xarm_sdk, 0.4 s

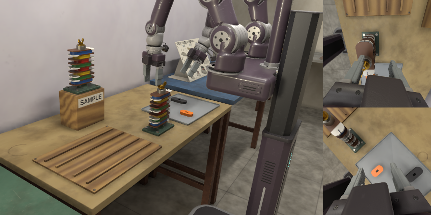R 358 -118 1005, 27 41 -87, 83 -56 -1, 65. L 390 144 1008, 0 -1 -100, 98 -21 0, 62. Base. Camera -276 1169 1347, 48 -80 -35, -84 -53 7
right.set_servo_cartesian([358.3, -118.3, 1005.1, -179.3, -29.4, 55.3])
right.set_gripper_position(588)
left.set_servo_cartesian([390.4, 144.2, 1008.1, -180.0, 0.7, 77.7])
left.set_gripper_position(564)
base.move(0.0, 0.0, 0.0)

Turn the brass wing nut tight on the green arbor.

right.set_servo_cartesian([358.4, -118.6, 1004.9, -179.3, -29.4, 55.2])
left.set_servo_cartesian([403.6, 106.0, 1007.9, -180.2, -0.1, 92.5])
left.set_gripper_position(558)
base.move(0.1, 0.1, 0.0)
